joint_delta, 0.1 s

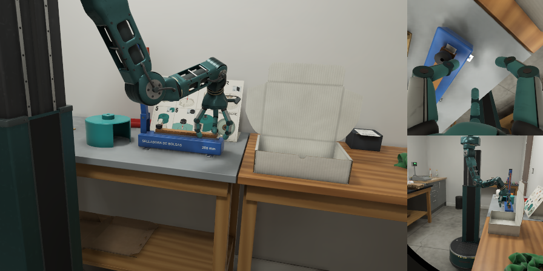R joints -54 19 89 25 -77 141, 310 397 99, 0 0 -100, 8 -100 0, 81, tips 0 -43 152, 45 26 153, -45 26 153. Torso joints 796. Base. Camera 490 -659 373, -19 95 -26, 98 21 4

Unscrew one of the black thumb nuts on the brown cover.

R498524464495516501505t500493501i500500500m500500500 B500500500
